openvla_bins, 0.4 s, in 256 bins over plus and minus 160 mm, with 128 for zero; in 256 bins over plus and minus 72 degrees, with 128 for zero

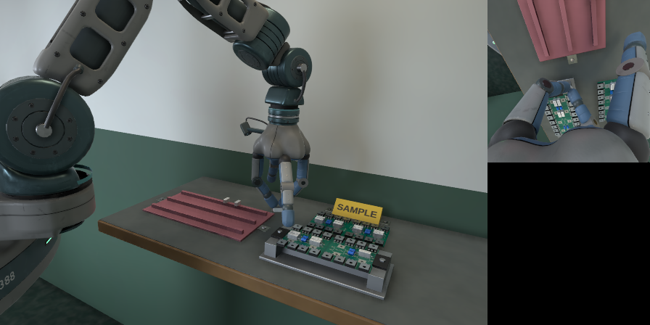R 71 76 692, -3 96 27, 100 2 5, 0, tips 0 -9 157, 116 0 145, 0 10 157, -116 0 144. Base. Camera 341, 3 -96 -27

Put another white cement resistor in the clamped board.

181 143 78 127 160 137 0 128 128 128 128 128 128 128 128 128 128 128 128 128 128 128
